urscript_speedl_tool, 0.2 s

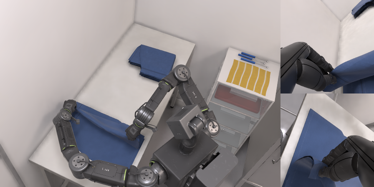R 87 1306 776, 16 92 36, -72 36 -60, 0, tips 12 32 105, 18 45 106, 3 45 106, -11 39 103, -24 40 92. L -266 1362 986, 3 90 44, -14 44 -89, 1, tips 13 -30 104, 18 -44 106, 3 -44 106, -11 -38 102, -23 -40 92. Base. Camera 2268, 7 77 63, 100 -9 0

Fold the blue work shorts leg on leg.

speedl(in_tool([0.047, 0.094, 0.059, 0.15, -0.07, 0.00]), a=5) # right
rq_move(255) # right
set_thumb([0.000, 0.000, 0.000]) # right
set_index([0.000, 0.000, 0.000]) # right
set_middle([0.000, 0.000, 0.000]) # right
set_ring([0.000, 0.000, 0.000]) # right
set_little([0.000, 0.000, 0.000]) # right
speedl(in_tool([-0.007, 0.055, 0.028, 0.10, 0.05, 0.00]), a=5) # left
rq_move(255) # left
set_thumb([0.000, 0.000, 0.000]) # left
set_index([0.000, 0.000, 0.000]) # left
set_middle([0.000, 0.000, 0.000]) # left
set_ring([0.000, 0.000, 0.000]) # left
set_little([0.000, 0.000, 0.000]) # left
set_base([0.000, 0.000, 0.00])
